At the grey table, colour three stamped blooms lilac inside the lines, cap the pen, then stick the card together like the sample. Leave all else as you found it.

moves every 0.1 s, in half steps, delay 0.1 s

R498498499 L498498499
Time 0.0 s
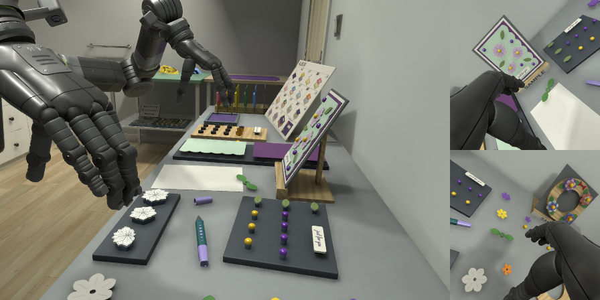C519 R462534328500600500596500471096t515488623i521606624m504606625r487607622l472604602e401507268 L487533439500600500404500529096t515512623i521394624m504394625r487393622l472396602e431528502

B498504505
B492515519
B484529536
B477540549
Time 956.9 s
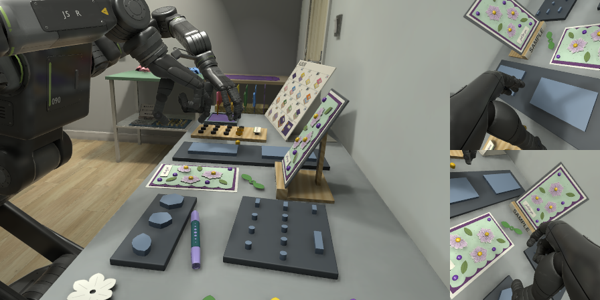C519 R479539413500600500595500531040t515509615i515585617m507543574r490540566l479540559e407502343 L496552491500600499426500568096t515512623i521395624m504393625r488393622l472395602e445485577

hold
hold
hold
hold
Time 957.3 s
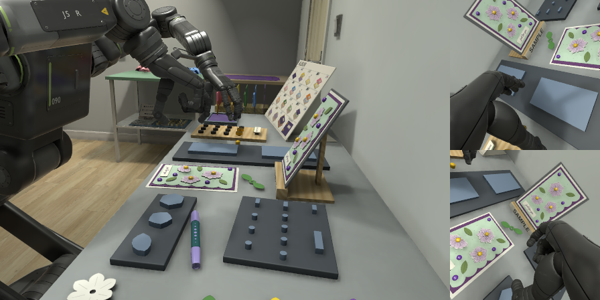C519 R479539413500600500595500531040t515509615i515585617m507543574r490540566l479540559e407502343 L496552491500600499426500568096t515512623i521395624m504393625r488393622l472395602e445485577

done
